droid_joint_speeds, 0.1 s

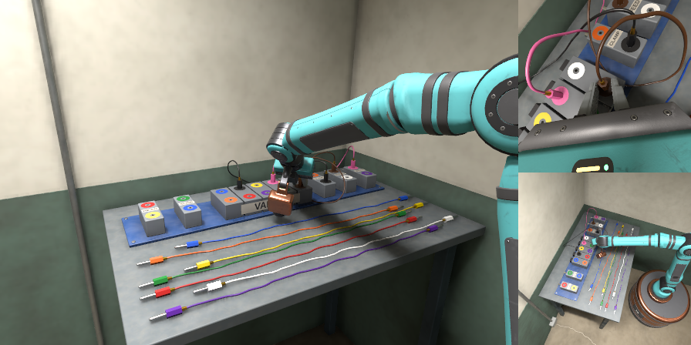R joints -1 9 102 -47 50 -100, 822 -110 75, 42 -55 -72, -80 -60 0, 24. Base. Camera 11 512 452, 82 -48 -32, -50 -86 0

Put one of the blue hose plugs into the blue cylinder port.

[-0.02, -0.06, -0.09, 0.16, 0.11, -0.15, 0.78, 0.000, 0.000, 0.00]
